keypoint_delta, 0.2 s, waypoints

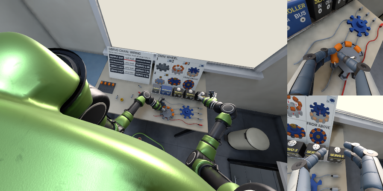R 475 742 379, 24 53 81, 95 -28 -10, 43, tips 0 -30 145, 12 29 147, -12 29 147. L 181 890 330, 65 74 17, 42 -17 -89, 8, tips 0 14 145, 12 -6 144, -12 -17 147. Base. Camera 939, 0 90 44, 100 0 0

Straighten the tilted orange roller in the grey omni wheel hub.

R500500500t500500500i500500500m500500500 L489508501516483506526480493t500493498i500500500m500511496 B500500500
